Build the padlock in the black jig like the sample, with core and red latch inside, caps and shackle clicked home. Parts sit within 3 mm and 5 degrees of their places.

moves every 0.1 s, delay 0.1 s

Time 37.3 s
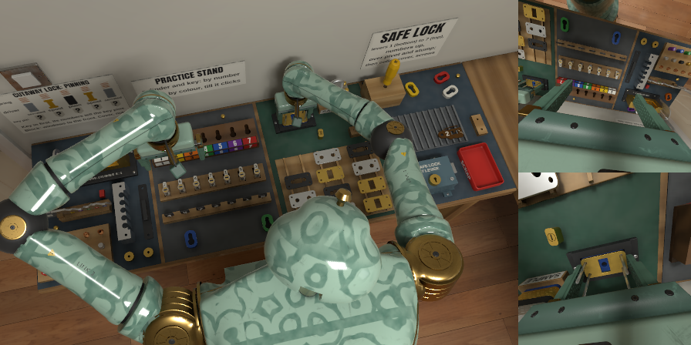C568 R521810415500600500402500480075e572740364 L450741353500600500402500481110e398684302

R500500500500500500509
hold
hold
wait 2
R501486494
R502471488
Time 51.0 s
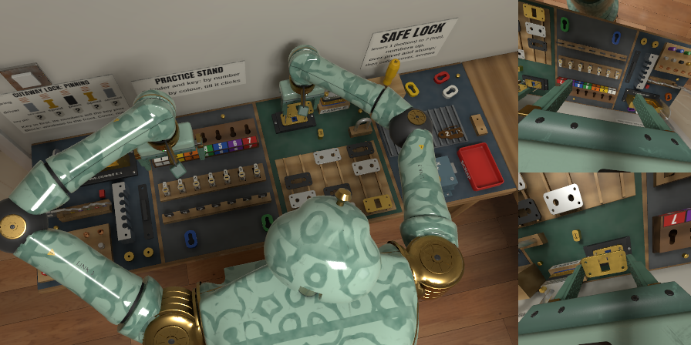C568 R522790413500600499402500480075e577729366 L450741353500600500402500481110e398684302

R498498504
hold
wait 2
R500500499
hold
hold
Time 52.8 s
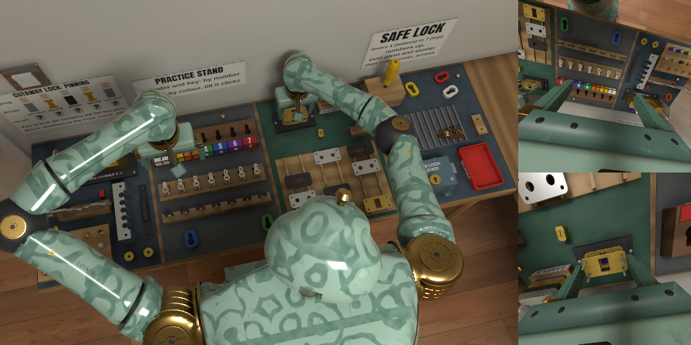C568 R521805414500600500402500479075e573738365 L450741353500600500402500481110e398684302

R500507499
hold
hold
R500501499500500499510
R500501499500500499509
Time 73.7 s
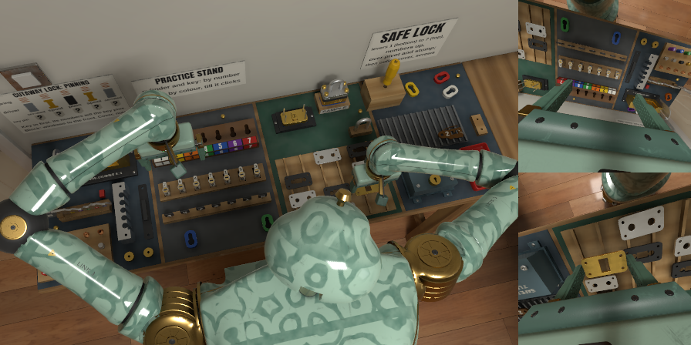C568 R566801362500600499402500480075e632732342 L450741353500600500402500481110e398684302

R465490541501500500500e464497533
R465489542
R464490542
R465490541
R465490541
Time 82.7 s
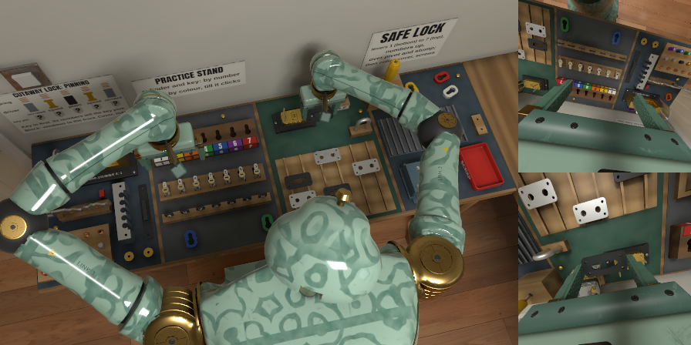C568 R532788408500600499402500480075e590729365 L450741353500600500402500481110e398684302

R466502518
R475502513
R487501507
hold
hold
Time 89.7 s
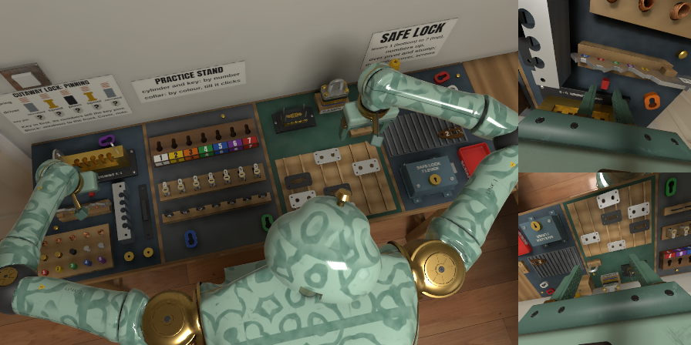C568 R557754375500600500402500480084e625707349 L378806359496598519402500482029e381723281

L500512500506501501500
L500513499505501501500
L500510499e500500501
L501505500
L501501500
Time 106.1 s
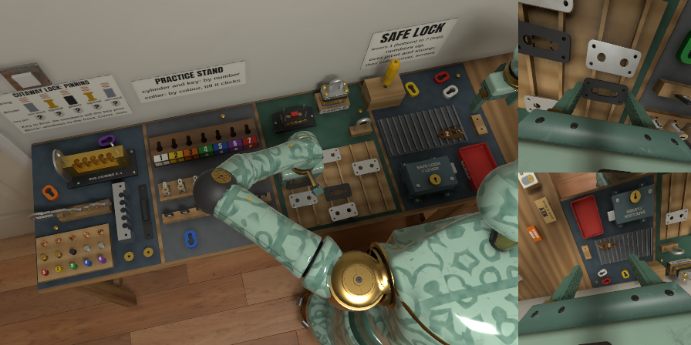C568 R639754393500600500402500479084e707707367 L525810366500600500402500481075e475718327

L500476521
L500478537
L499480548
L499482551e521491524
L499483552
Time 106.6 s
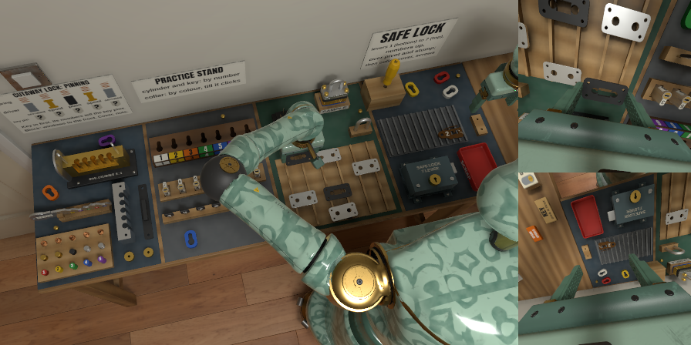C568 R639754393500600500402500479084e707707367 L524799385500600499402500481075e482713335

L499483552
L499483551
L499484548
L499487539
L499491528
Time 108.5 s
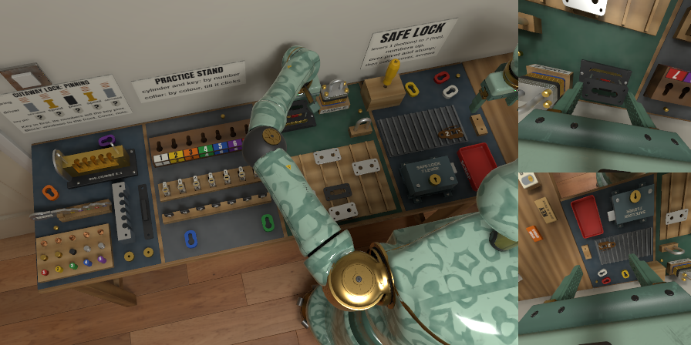C568 R639754393500600500402500479084e707707367 L523796415500600500402500481075e500719350

L500513499
L500514499
L500512500
L500510500
L500508499
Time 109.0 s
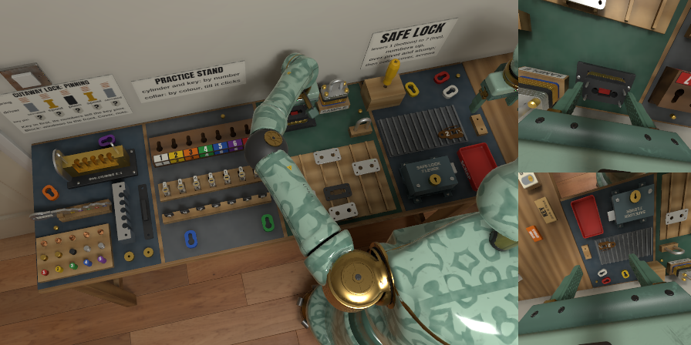C568 R639754393500600500402500479084e707707367 L523802415500600500402500481075e501722350

hold
hold
L500500500
hold
hold
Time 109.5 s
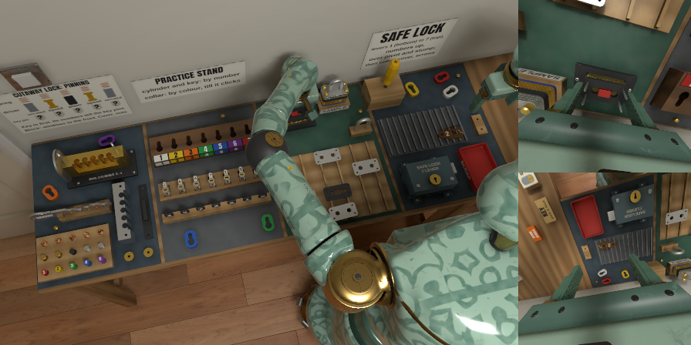C568 R639754393500600500402500479084e707707367 L524805415500600500402500481075e501724351

hold
hold
L500500499500500500510
L500500499500500500509
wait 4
L501487493
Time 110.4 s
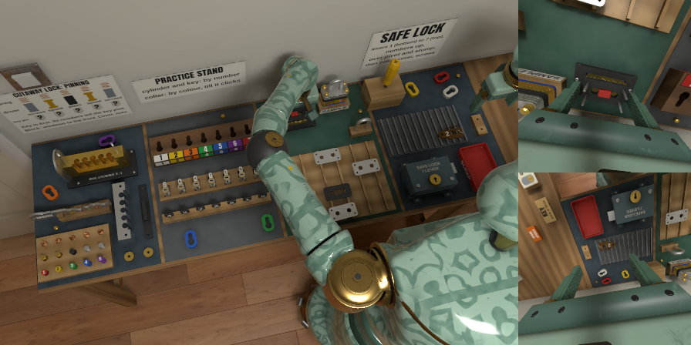C568 R639754393500600500402500479084e707707367 L524805415500600500402500481084e501724351

L503473486e485476492
L505463479e481468488
L508462473e480468484
L514473465
L519488458500500500504
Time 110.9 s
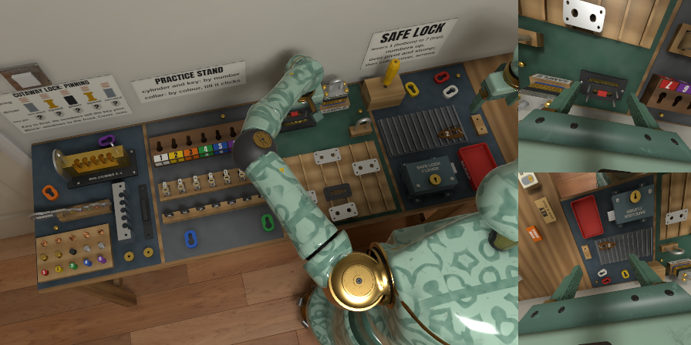C568 R639754393500600500402500479084e707707367 L526790405500600501402500480084e492710344

L523503455
L524512455499500500500
L525515455
L525516456
L524516456
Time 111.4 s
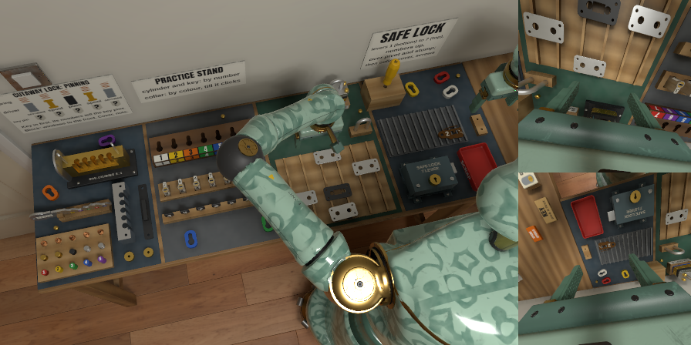C568 R639754393500600500402500479084e707707367 L538794382500600501402500480088e487708340

L524515456
L523515457
L522515460
L517516470
L510516481
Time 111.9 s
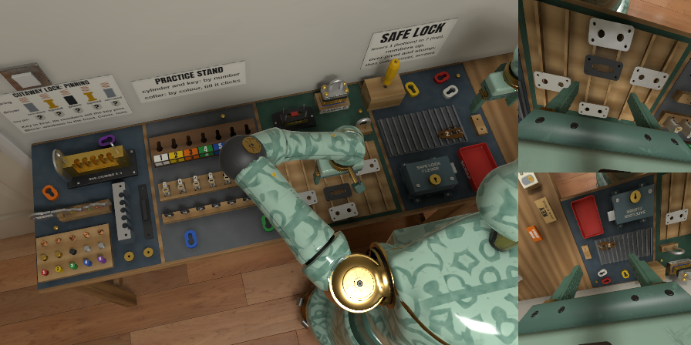C568 R639754393500600500402500479084e707707367 L550802360500600501402500480088e490711343

L505511491
hold
hold
hold
hold
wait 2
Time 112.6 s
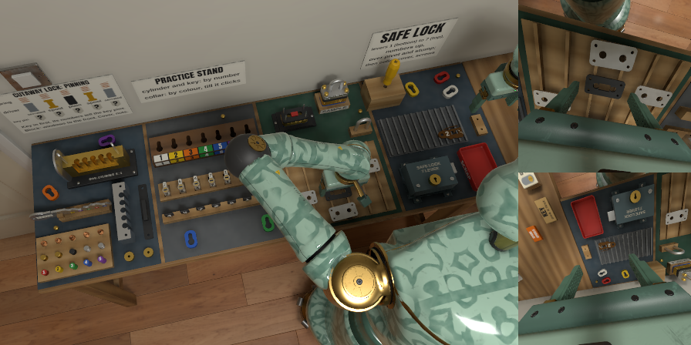C568 R639754393500600500402500479084e707707367 L552806357500600500402500480088e491713344

L500506500
L499512500
L499513500
L500509499
L501505499
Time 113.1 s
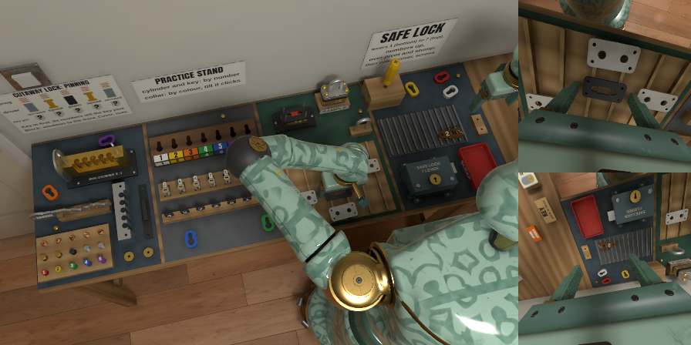C568 R639754393500600500402500479084e707707367 L552811357500600500402500481088e491717344

hold
L500500500
L500499500500499500478
hold
L500499500500500500500
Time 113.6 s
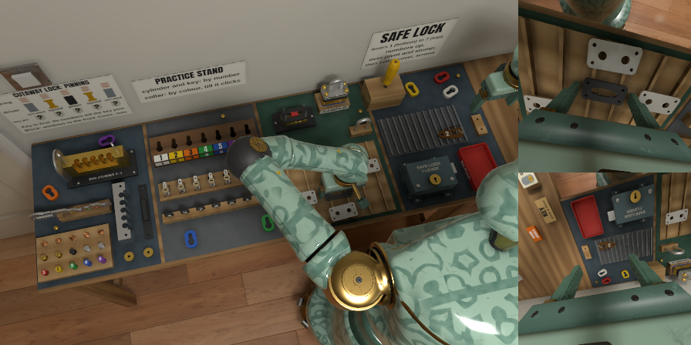C568 R639754393500600500402500479084e707707367 L552811357500600500402500480075e492717344

hold
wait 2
L499489501
L497479506
L490478521
L482481536
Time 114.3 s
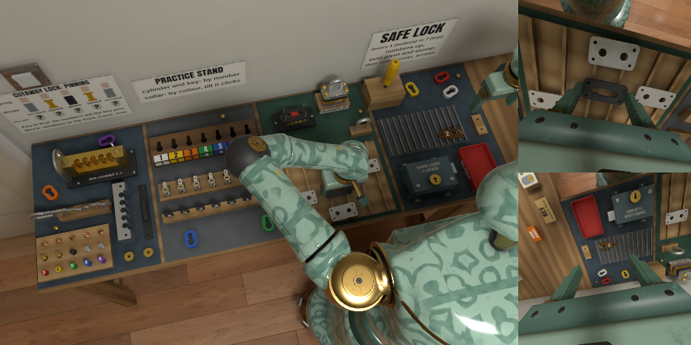C568 R639754393500600500402500479084e707707367 L551806359500600500402500480075e490712343

L477484546
L475486548
L475486549
L475486549
L476487549
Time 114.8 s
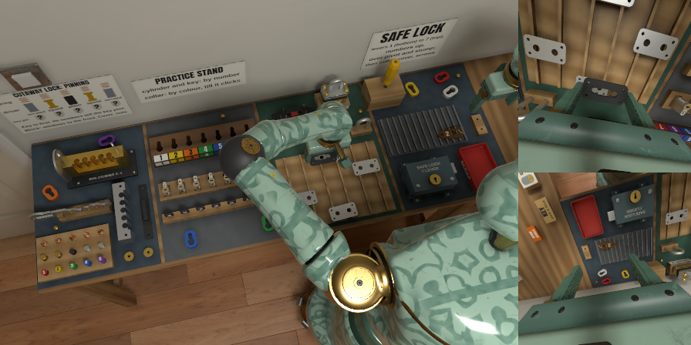C568 R639754393500600500402500479084e707707367 L539798384500600499402500480075e489710342

L475487549
L476486549
L477487546
L482490537
L487493527
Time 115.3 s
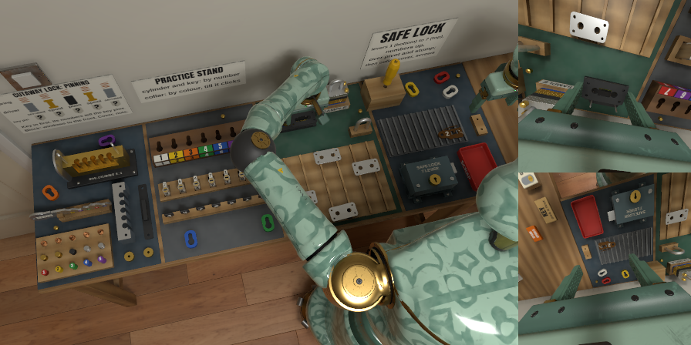C568 R639754393500600500402500479084e707707367 L527792407500600499402500480075e495713347

L493496514
hold
L500500500
hold
hold
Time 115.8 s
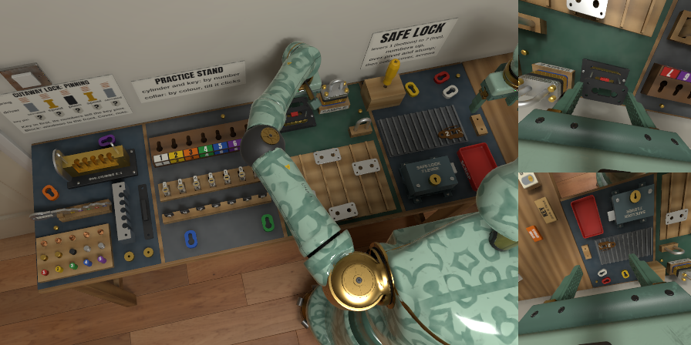C568 R639754393500600500402500479084e707707367 L523790415500600500402500480075e499715349

hold
hold
L500499499
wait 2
L500507499
L500514499e503506503
L501516500e503506501
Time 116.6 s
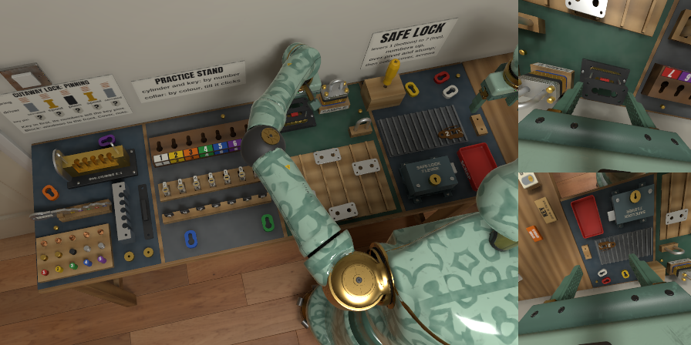C568 R639754393500600500402500479084e707707367 L523793415500600500402500480075e499716350

L501512500
L500510499
L500509499
L500511500
L500513500
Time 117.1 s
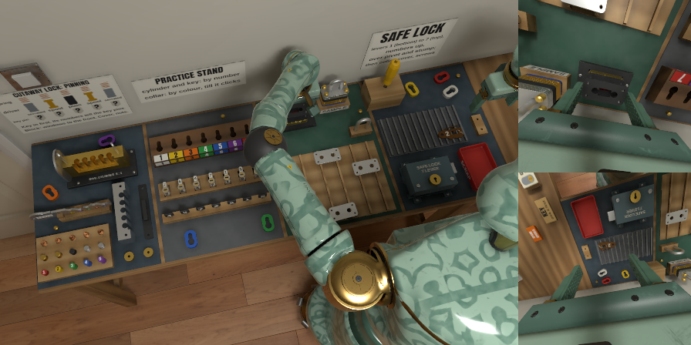C568 R639754393500600500402500479084e707707367 L524800415500600500402500480075e500720350

L500511499
L499507499
L499504499
hold
hold
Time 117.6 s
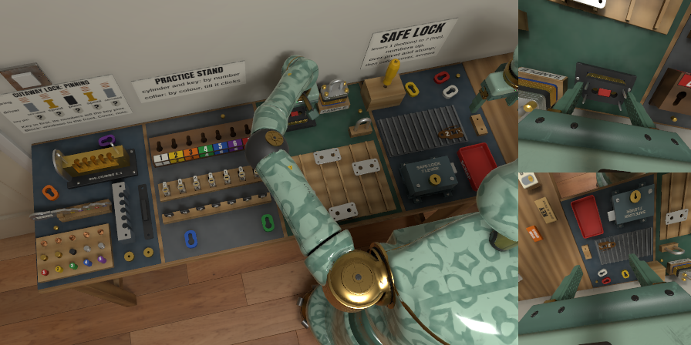C568 R639754393500600500402500479084e707707367 L524804415500600500402500480075e501722351

L500500500500500500510
L500500500500500500509
hold
L500499499
hold
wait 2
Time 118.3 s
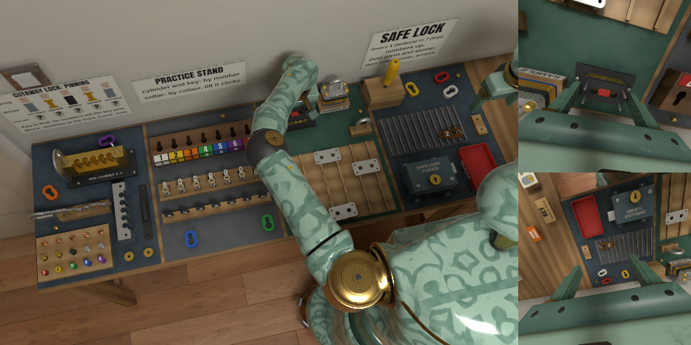C568 R639754393500600500402500479084e707707367 L523804415500600500402500480084e501722351

L501487494
L503474487
L506465480
L509464474e483468486
L517478469
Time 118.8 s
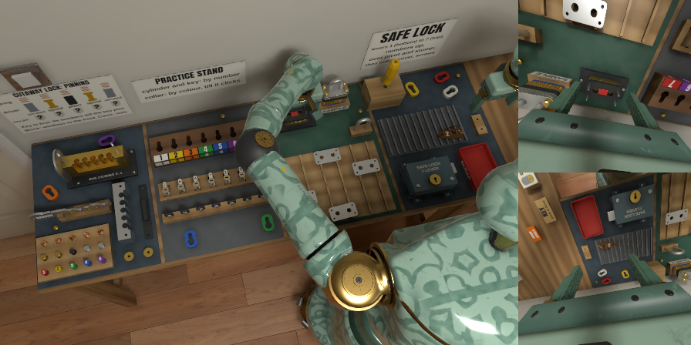C568 R639754393500600500402500479084e707707367 L526791407500600501402500480084e494712346

L525498465499500500504
L529514466
L530523468
L530526470
L528525472
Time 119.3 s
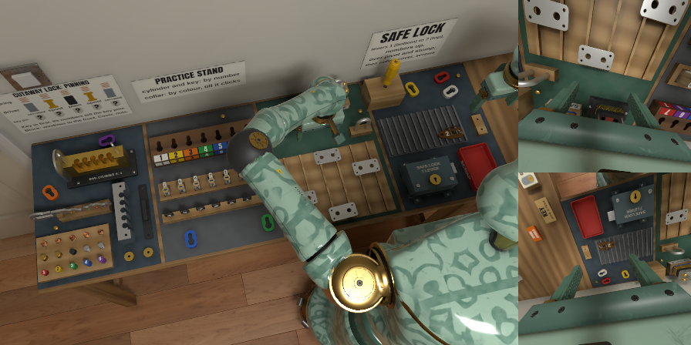C568 R639754393500600500402500479084e707707367 L540798390500600500402500480088e493710345

L520523479
L512520487
L505512495
hold
hold
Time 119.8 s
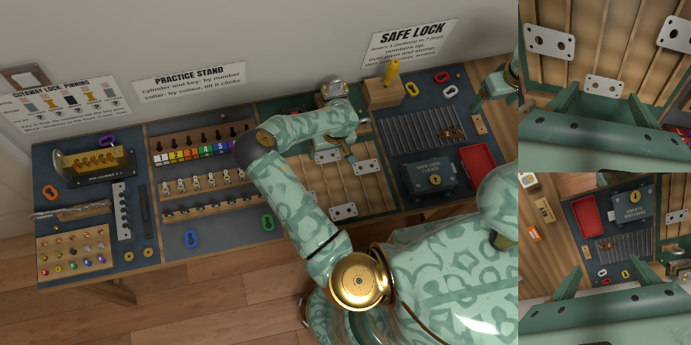C568 R639754393500600500402500479084e707707367 L546806384500600500402500480088e495714347

hold
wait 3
L501506500
L501513500
L500514500
L500511500
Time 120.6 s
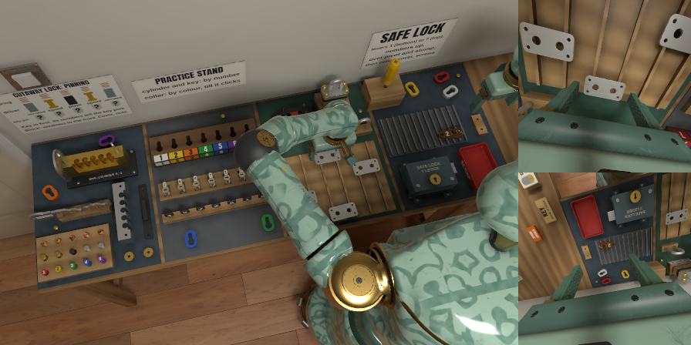C568 R639754393500600500402500479084e707707367 L546809384500600500402500480088e496717348

L500505500
hold
hold
L500500499500500500478
hold
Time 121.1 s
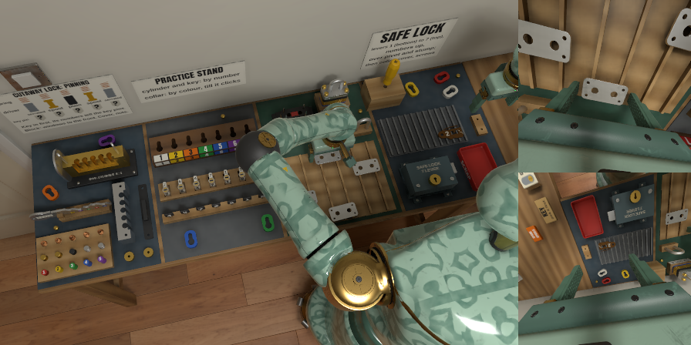C568 R639754393500600500402500479084e707707367 L546812384500600500402500480075e496718348

hold
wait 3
L499489501
L496479505
L487474517
L478474529
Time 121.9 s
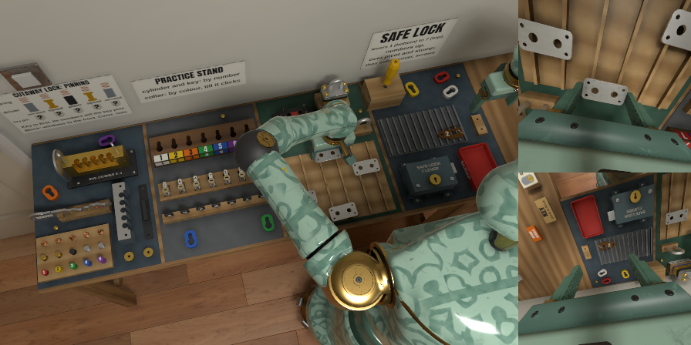C568 R639754393500600500402500479084e707707367 L545806386500600500402500480075e495715347

L472476537
L469478540
L469479540501500500500
L471479539
L476483532
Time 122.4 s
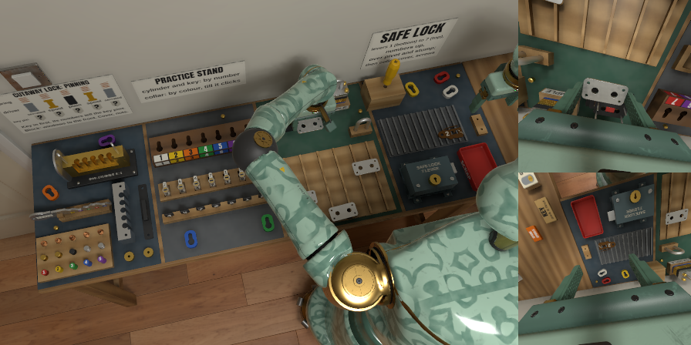C568 R639754393500600500402500479084e707707367 L530794406500600499402500480075e496714348

L483488523
L491493512
hold
hold
L500500499
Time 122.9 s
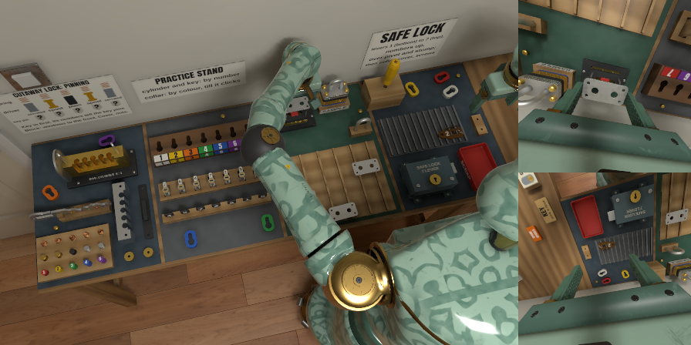C568 R639754393500600500402500479084e707707367 L524790415500600500402500480075e499714349

hold
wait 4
L500508500
L500516500
L500517500
L500512500e502505501
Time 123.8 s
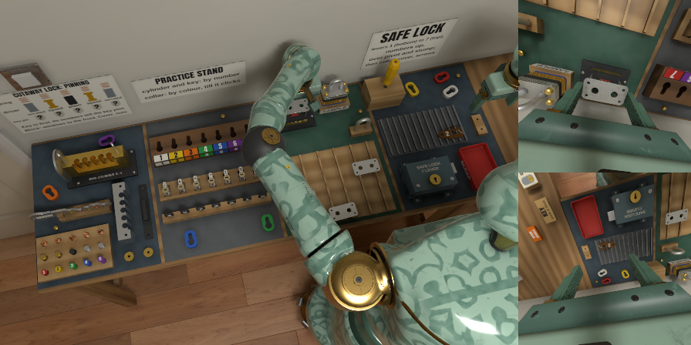C568 R639754393500600500402500479084e707707367 L523795415500600500402500480075e499718350

L500511500e503504502
L500512500e502505500
L500513499
L500512499
hold
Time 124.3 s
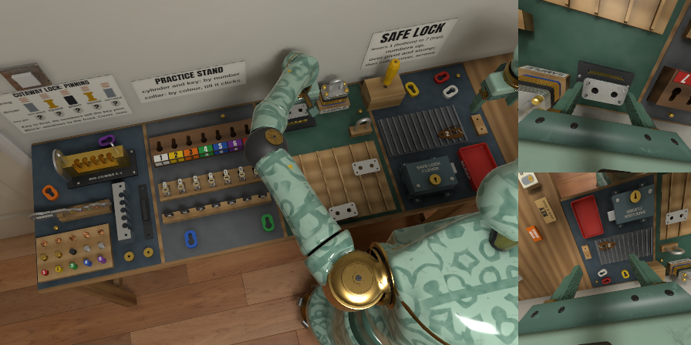C568 R639754393500600500402500479084e707707367 L523802415500600500402500480075e501721351

L500501500
hold
hold
L500500499501500500510
L500500499501500500509
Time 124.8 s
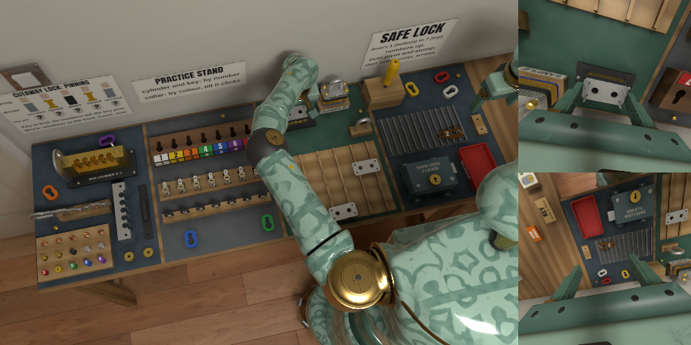C568 R639754393500600500402500479084e707707367 L524803415500600501402500480076e501721351

L500500499500500500500
hold
hold
hold
L501486493
L503472486
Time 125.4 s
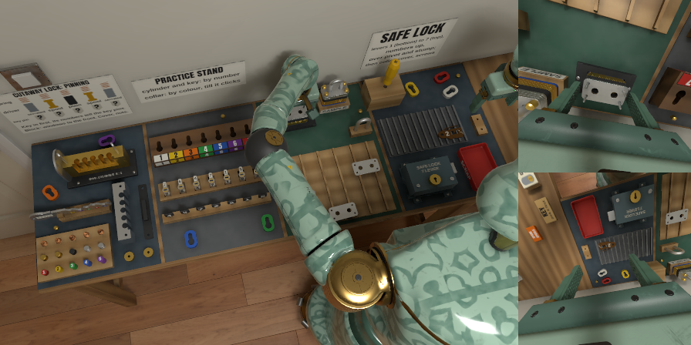C568 R639754393500600500402500479084e707707367 L524801414500600500402500480084e499720350

L507462479
L512462474
L523475471
L534493470499500500504e500483497
L541506471
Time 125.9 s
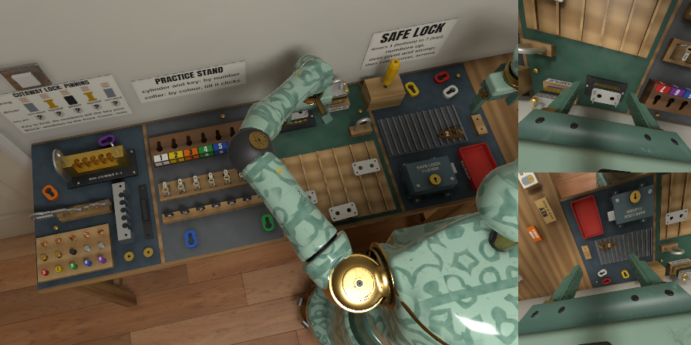C568 R639754393500600500402500479084e707707367 L533787401500600501402500480085e493707345

L543513472
L543517472
L542517473
L543517474
L543516474
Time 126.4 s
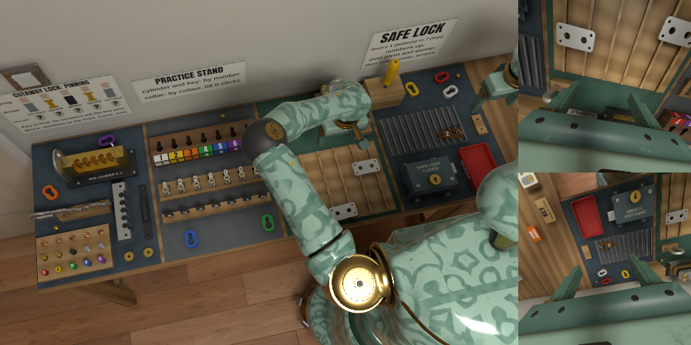C568 R639754393500600500402500479084e707707367 L556796386499600500402500480088e502707350

L542516474
L539516476
L529517482
L518517488
L508511494
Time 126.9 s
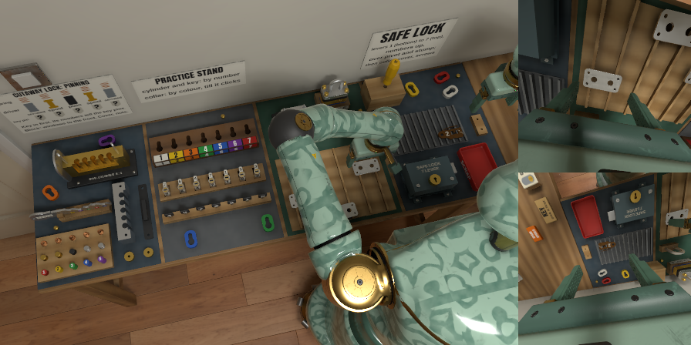C568 R639754393500600500402500479084e707707367 L573805376499600500402500480088e514712356

hold
hold
hold
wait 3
L500506500
L499513500499500500500
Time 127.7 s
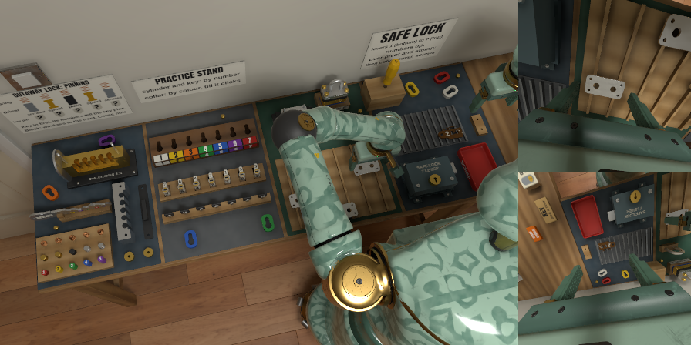C568 R639754393500600500402500479084e707707367 L574806375500600500402500480088e515713357

L499514500
L499510500
L500505500
hold
hold
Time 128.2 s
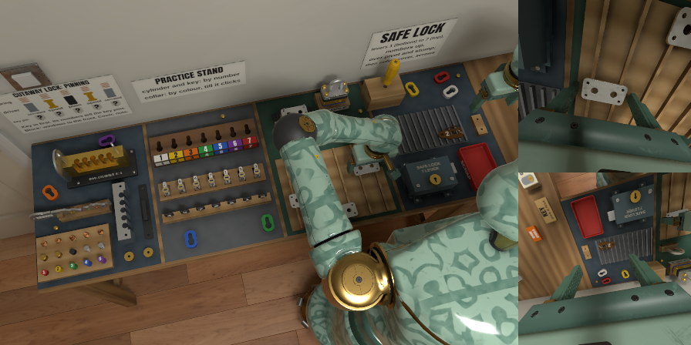C568 R639754393500600500402500479084e707707367 L574811376500600499402500480088e515717357

L500500499500500500478
hold
hold
hold
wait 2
L498489501
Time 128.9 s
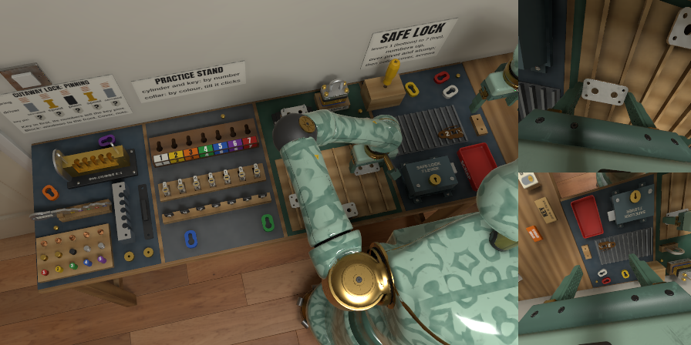C568 R639754393500600500402500479084e707707367 L574812375500600499402500480075e515717357

L494479504
L482477514
L469481524
L460484530
L457485533
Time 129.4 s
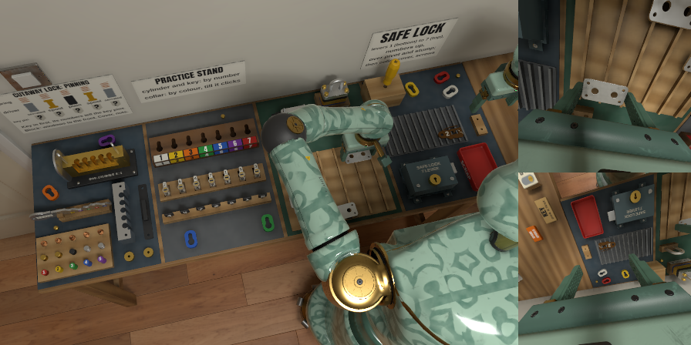C568 R639754393500600500402500479084e707707367 L562802385500600499402500480075e506711353

L457486533501500500500
L457486533
L457486533
L457487533
L458487533
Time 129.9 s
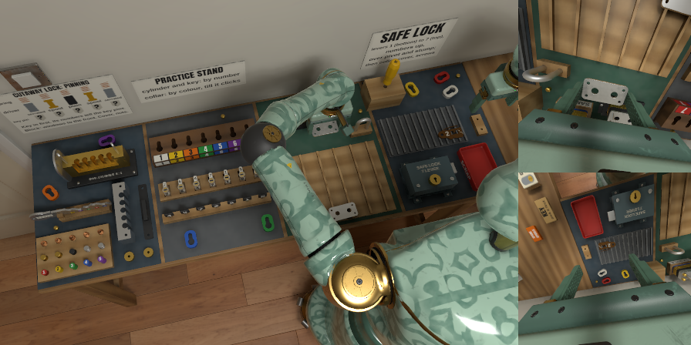C568 R639754393500600500402500479084e707707367 L539795403501600499402500480075e498712349

L460487531
L467489525
L476492518
L488496509
hold
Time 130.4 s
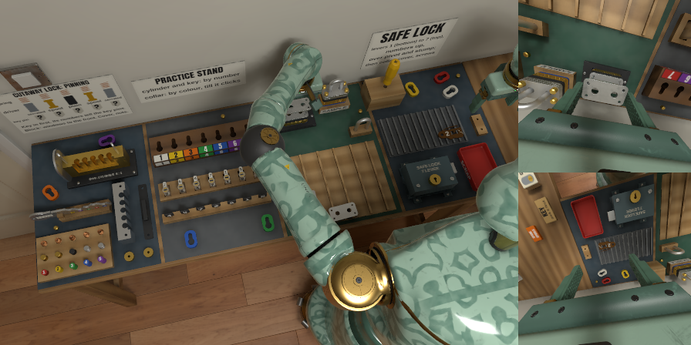C568 R639754393500600500402500479084e707707367 L524790415500600500402500480075e499714349

L500499500
hold
hold
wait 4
L500508500
L501516500
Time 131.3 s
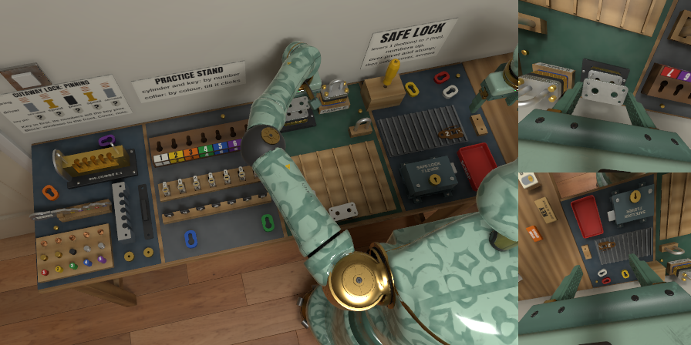C568 R639754393500600500402500479084e707707367 L523791415500600500402500480075e499715349

L501516499
L500512499501500500500
L500511500e502503501
L500510500
L500510500
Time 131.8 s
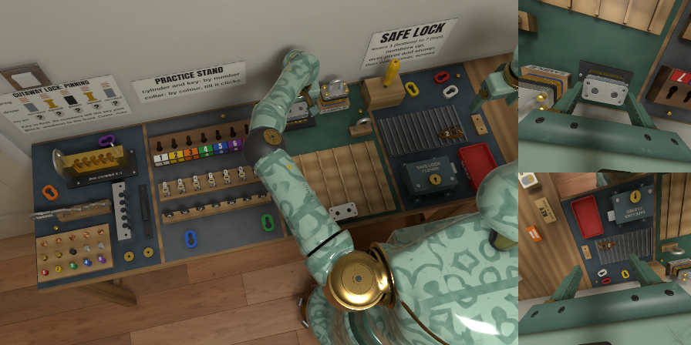C568 R639754393500600500402500479084e707707367 L524799415500600500402500480075e500719350

L500510499
L500506499
hold
L500500500
hold
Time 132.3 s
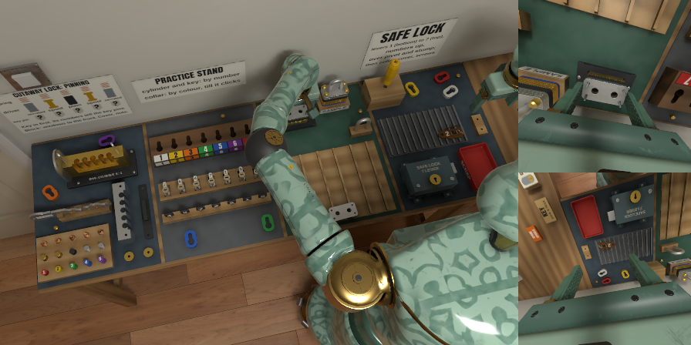C568 R639754393500600500402500479084e707707367 L524802415500600500402500480075e501721350

L500500499500500500510
L500500499500500500509
hold
hold
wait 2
L502492488
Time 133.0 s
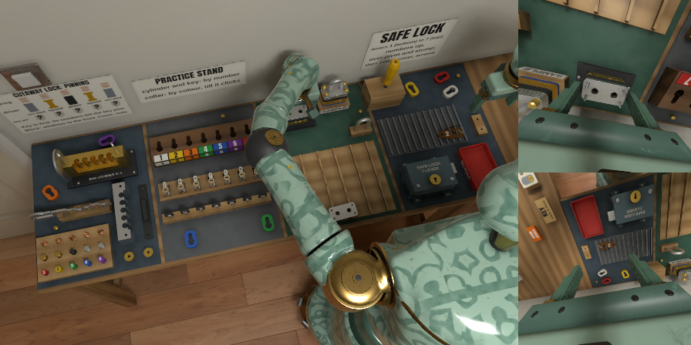C568 R639754393500600500402500479084e707707367 L524802415500600500402500480084e501721350

L505485475
L506484462
L505489454
L504497450
L503504448499500499504e476490477
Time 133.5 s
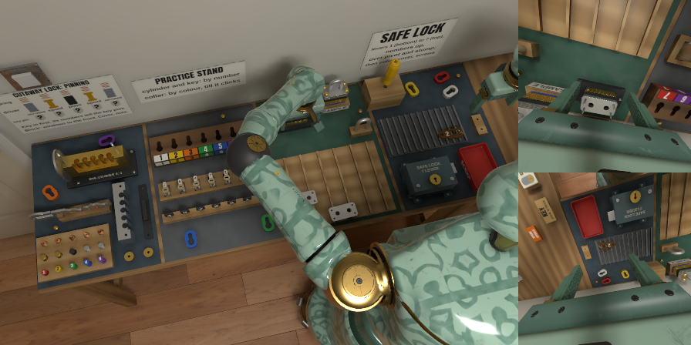C568 R639754393500600500402500479084e707707367 L526796398500600501402500480084e487712340

L503507448
L503507448
L502507448499500500500
L502508448
L502508449e481511475
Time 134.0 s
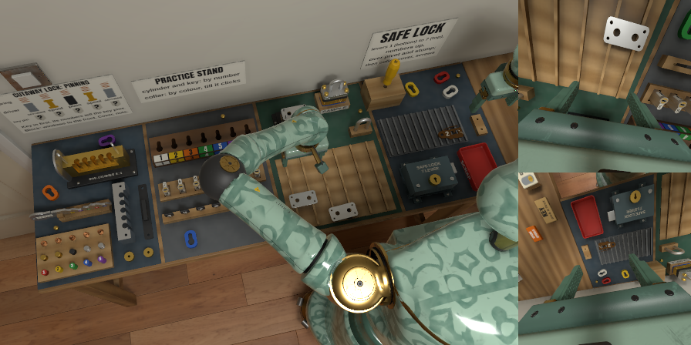C568 R639754393500600500402500479084e707707367 L527800371500600501402500480088e476711328

L502508452e483514476
L502511464e489512484
L501513477e495514491
L501509489e497511495
hold
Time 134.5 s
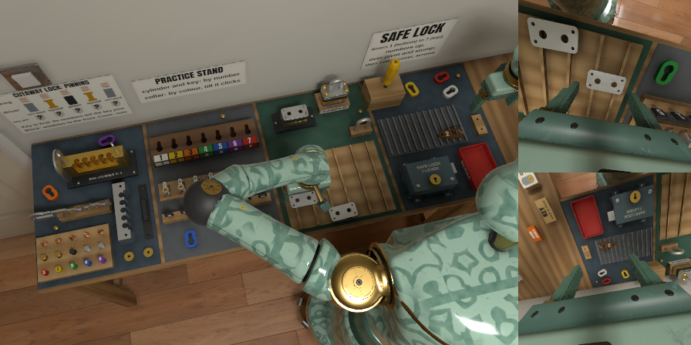C568 R639754393500600500402500479084e707707367 L527806352500600500402500480088e471718320

hold
hold
hold
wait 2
L500507500
L500513500
